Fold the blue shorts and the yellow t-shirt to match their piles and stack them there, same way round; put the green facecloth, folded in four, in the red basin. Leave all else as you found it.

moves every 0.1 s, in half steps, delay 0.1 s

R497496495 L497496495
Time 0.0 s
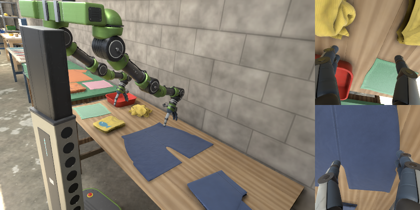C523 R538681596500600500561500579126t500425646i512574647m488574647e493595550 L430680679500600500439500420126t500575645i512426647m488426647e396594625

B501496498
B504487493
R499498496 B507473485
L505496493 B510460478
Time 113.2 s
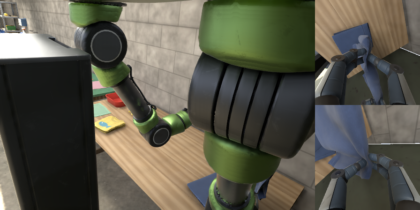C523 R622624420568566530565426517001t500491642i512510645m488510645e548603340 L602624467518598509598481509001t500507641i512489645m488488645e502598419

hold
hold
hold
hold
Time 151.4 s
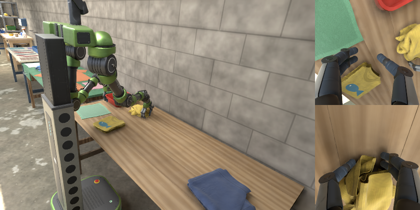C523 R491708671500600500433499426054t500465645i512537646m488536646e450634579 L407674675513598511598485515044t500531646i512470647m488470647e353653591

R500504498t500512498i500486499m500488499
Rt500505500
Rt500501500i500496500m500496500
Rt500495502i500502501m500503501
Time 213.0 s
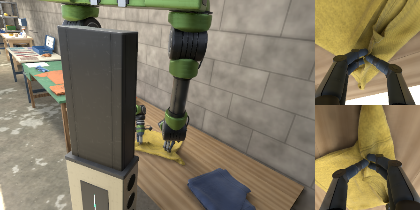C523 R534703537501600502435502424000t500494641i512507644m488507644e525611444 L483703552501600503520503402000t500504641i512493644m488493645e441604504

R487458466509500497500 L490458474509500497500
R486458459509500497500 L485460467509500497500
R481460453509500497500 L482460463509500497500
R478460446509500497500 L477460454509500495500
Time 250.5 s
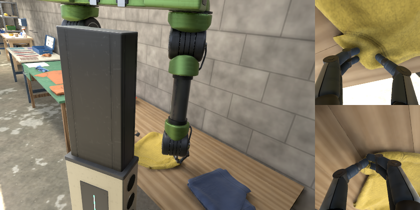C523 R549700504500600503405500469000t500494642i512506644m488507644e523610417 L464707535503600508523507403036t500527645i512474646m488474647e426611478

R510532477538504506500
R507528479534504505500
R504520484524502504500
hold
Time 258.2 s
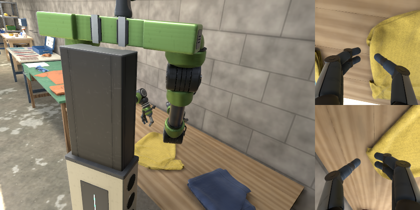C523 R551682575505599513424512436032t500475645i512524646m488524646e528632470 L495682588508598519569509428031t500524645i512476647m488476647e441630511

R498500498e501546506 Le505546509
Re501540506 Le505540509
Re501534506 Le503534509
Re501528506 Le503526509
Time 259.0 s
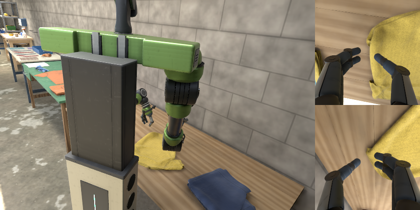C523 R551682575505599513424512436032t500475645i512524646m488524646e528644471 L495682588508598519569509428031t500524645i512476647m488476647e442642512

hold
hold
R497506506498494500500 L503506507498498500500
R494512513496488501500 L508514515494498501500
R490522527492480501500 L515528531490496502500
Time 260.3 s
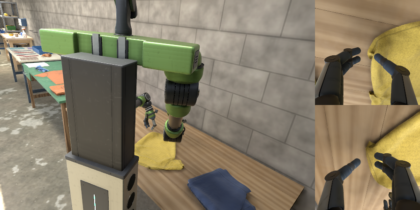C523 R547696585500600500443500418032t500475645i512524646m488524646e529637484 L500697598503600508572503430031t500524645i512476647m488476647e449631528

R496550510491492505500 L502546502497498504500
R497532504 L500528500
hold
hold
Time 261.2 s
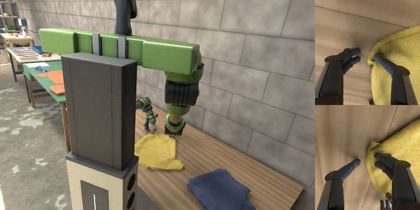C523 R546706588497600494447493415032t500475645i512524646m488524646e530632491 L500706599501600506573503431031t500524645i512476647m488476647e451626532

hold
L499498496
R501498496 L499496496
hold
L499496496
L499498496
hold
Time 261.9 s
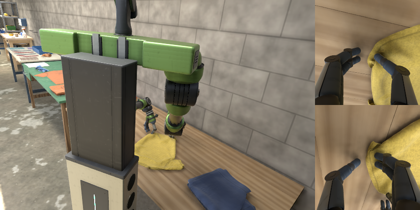C523 R546706587497600494447493415032t500475645i512524646m488524646e531632491 L500706599501600505573503431031t500524645i512476647m488476647e451626532

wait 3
R499502496 L500502498
R499504496 L500504498
R499508496 L500506498
R500508498 L499506496
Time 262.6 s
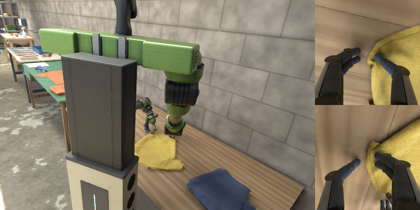C523 R546706587497600494447494415032t500475645i512524646m488524646e530632491 L500706599501600506573503431031t500524645i512476647m488476647e451626532

R500508498 L499508496
R500508498 L498506498
R500510498
R500510498 L498504498500500502500
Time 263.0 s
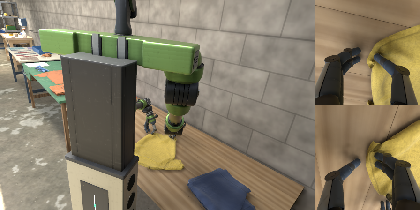C523 R546707587497600494447494415032t500475645i512524646m488524646e531632491 L500707599501600505573503431030t500524645i512476647m488476647e451625533

hold
R499508496t500501500i500499500m500499500 Lt500499500i500502499m500502499
R499506494t500507498i500495499m500495499 L501504496t500495499i500505499m500506499
R497506491t500514495i500489497m500489497 Lt500498500i500502500m500503500
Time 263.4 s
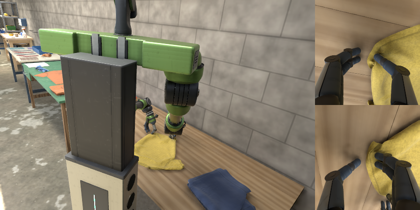C523 R546707587497600494447494415031t500476645i512525646m488524646e531631492 L500707599501600505573503431029t500523645i512477646m488477647e452625533

R497504491t500522491i500482495m500482494 L501504494t500490497i500508498m500508498
R497502493t500518493i500484496 L501504494t500501501i500499500m500501500
R497502493i500488497m500489497 L501504494t500494499i500506499m500506499
R497500493t500504500i500494499 L501502494t500502502i500500501m500500501
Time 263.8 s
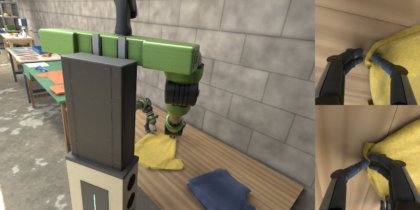C523 R546708587497600494447493415000t500496638i512510642m488508642e530632491 L501707598501600505573503431018t500517643i512481645m488483646e452625533

R497502493t500500502i500497501m500498501 L501502492t500498500i500503500m500503499
R497502493 L503502492t500490497i500508498m500509497
R497504493t500499502i500499501m500499501 Lt500502501i500501500m500501500
R497504491t500501501i500499500m500498500 L503502494t500495499i500506499m500506499
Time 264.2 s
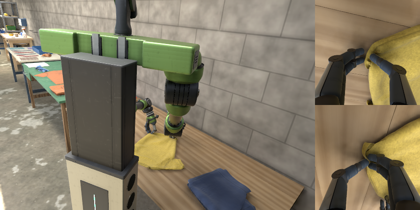C523 R546708586497600494447494415000t500494640i512508643m488508643e530633490 L501707598500600505573503431007t500512642i512486645m488488644e452625532

R497506491t500500501i500500501m500499500 L503502494t500487494i500512496m500512496
R495506491t500504499i500497500m500497499 Lt500479489i500519492m500519492
R496504489 L503502494i500516493m500516493
Rt500510496i500493498m500492497 L501502494t500486493i500512495m500514494
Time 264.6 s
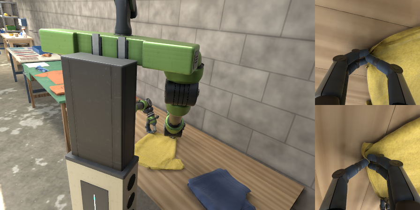C523 R545708586498600494447494415000t500494641i512507643m488507643e530634489 L502708597500600505573503431000t500504639i512495642m488495643e452626532

R497506491t500511495i500492498m500491497 Lt500488495i500510496m500512495
L501502496t500490495i500509496m500511495
Ri500493498m500493498 L501502496t500491497i500508497m500510496
Rt500508496i500494498m500494498 Lt500494498i500507498m500508497
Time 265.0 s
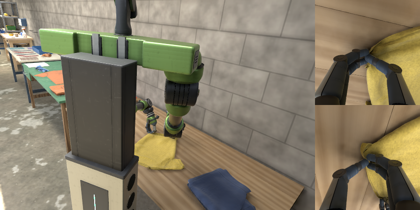C523 R545708585498600494447494415000t500494642i512506643m488505643e530634489 L502708597500600505573503431000t500503639i512495643m488496644e452626532

Rt500507497i500496499m500496498 L498504498t500496499i500505499m500506498
Rt500505498i500497500m500497499 Lt500498500i500504499m500505498
Rt500504499i500498500m500498499 Lt500500501i500502500m500503499
Rt500510496i500494498m500494498 Lt500498500i500503499m500504499
Rt500512495i500492497m500492497 L499504496
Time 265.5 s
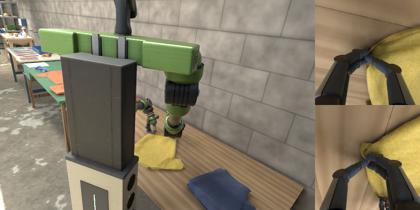C523 R545708585498600494447494415000t500494642i512506643m488505644e530634489 L502708597500600505573504431000t500503640i512495644m488495644e453625532

Rt500518490i500487494m500486493 Lt500491496i500510496m500510496
Rt500520488i500485493m500485492 Lt500484491i500516492m500517492
Rm500484492 Lt500483490m500517491
Li500516492m500517491
R501504494i500485493 L499502496m500517491
Lt500483490
R501506494 L499504496
hold
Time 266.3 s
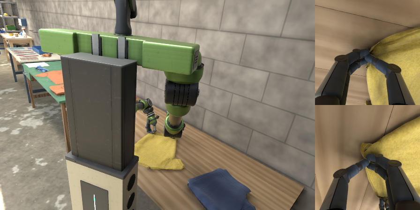C523 R545708585498600494447494415000t500495642i512506643m488504644e530634489 L502708597500600505573503431000t500502641i512495644m488496644e452626532

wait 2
R501500494500500500500 L498500498502500498500
R501492494502500498500 L498496498505502497500
R499480494505502497500 L498488498511504496500
R499468494509502495500 L496480499515506494500
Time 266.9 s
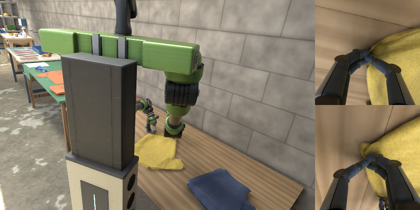C523 R545708585498600495447494415000t500496642i512505643m488504644e530635488 L502708597501600506572504431000t500502641i512495644m488496644e452626531

R499452492513504496500t500519488 L494468497519510493500
R500442488515504494500 L495458495524512492500
R500434488515504494500 L495450495526512490500i500516491
R500434486515502492500 L495448495526512492500
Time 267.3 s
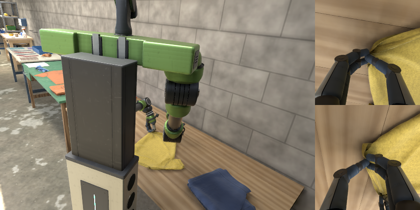C523 R545701584500600501446501416000t500496641i512505643m488504644e529638483 L502703597505599516569508428000t500502641i512495644m488497644e449633525

R500434486515502492500 L495446495526512492500
R499436484517500493500i500485492 L495444493525514494500
R497436481517500495500 L495442491525514494500
R495436479517500495500 L496440489525514494500
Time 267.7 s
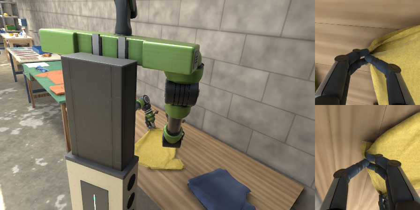C523 R545691582504599510445511417000t500496641i512505644m488504644e528642477 L501695597511595529565515425000t500502641i512495644m488497644e445639517

R495436477515500494500 L494436487525512494500
R494438475515500494500 L491434482525512496500
R492438472515500494500 L489432478525512496500
R490438470515500494500 L486430474525512498500i500516492
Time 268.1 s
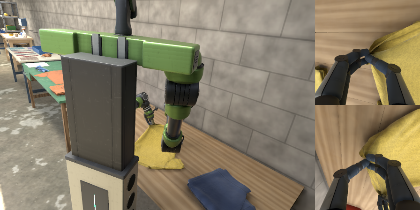C523 R544681579507598518446519418000t500496641i512505644m488504644e527645470 L500685596516590541560524424000t500502641i512495644m488497644e442643511

R489440466515500494500 L486428472525512498500
R489440466515500494500 L485426469525510498500
R489446466513500494500t500519489 L485430469523510497500
R490452470511500496500 L486436472520508499500
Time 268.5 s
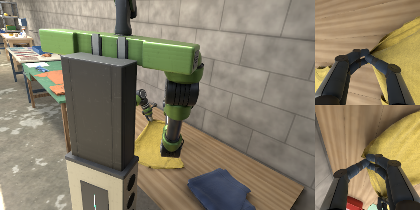C523 R543672575510596526447527420000t500496641i512505644m488504644e526648464 L498674592520584551556533424000t500502641i512496644m488497644e439647504

R492464476509500495500 L488450476514506500500m500516491
R495474483 L493462483512504500500t500484490i500517491
R496484487 L496478489m500515492
L497488493
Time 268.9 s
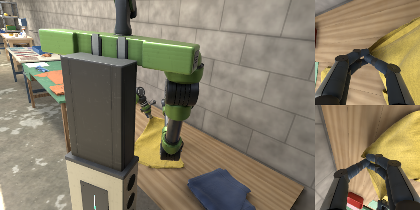C523 R542667572512594531447532421000t500497641i512505644m488504644e525649460 L497667589522579557553539425000t500501640i512496644m488499644e437648500

hold
hold
hold
hold
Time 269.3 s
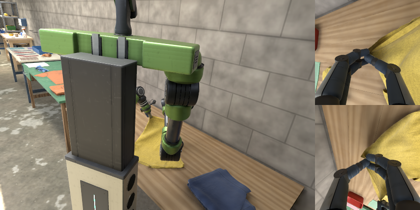C523 R542666571512594531447532421000t500497641i512505644m488504644e525650459 L496666588523579558553540425000t500501640i512496644m488499644e437649499

hold
L500498498
hold
L502498500
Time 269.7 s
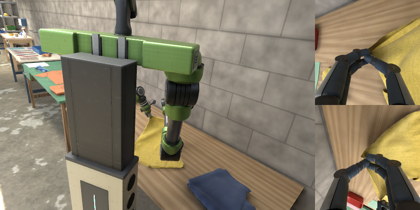C523 R542666571512594531447532421000t500497641i512505644m488504644e525650459 L496666588523579558553540425000t500501640i512496644m488499644e437649499

hold
hold
hold
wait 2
R498500502 L498504500
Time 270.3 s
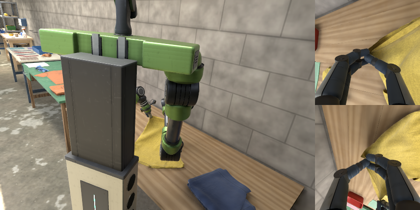C523 R542666571512594531447532421000t500497641i512505644m488504644e525650459 L497666588523579558553540425000t500501640i512496644m488499644e437649499

R497502506 L495508505498498502500
R494506511 L494516511496496501500
R491510517498502502500 L493520517493496503500
R488516522 L490528523493494503500
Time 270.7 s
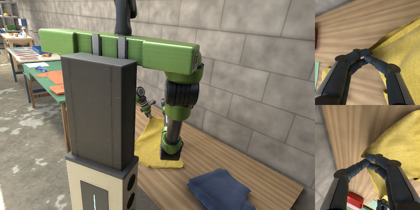C523 R541667572512594531447532421000t500497641i512505644m488504644e525649460 L496667590522579557554539425000t500501640i512496644m488499644e437648500

R486520526495502503500 L490536527491492503500
R485524530493500503500 L487544532489490504500
R485526532493500503500 L488548537487490504500
R485532534493500503500 L488552539487488506500
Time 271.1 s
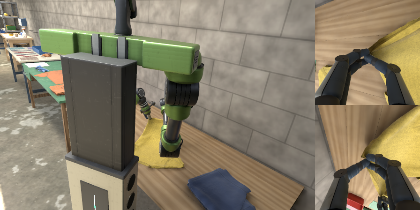C523 R539670577511595528446529421000t500496641i512505644m488504644e524648464 L495673594518583554556536426000t500501640i512496644m488499644e438647503

R484534536493500503500 L488556539485488506500
R484540538491500503500 L488560541485486508500
R484540538491500503500 L488562539485486508500
R489542533491500505500 L492560535485486508500
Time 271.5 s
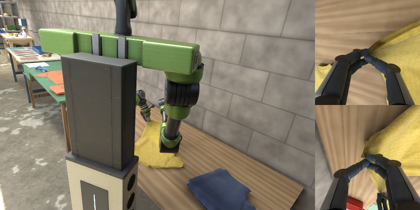C523 R537676582510597524446525420000t500496641i512505644m488504644e524646470 L493682600512587548560532427000t500501640i512496644m488499644e440645508

R496538528493500505500 L499558530487490508500
R507536519493500503500 L509554522489492508500
R518530513495500503500 L520550513491496509500
R528528504495500503500 L532546503491498509500
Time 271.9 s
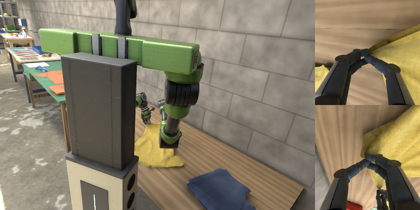C523 R536682587508598520445521419000t500496641i512505644m488504644e524643475 L492692605505591541563529428000t500501640i512496644m488499644e442641515

R535524499 L541542496493498509500
R539524496496500501500 L546538493493498507500
R541522494 L546536491495498505500
R542520492496500499500 L544532491495500505500t500483490
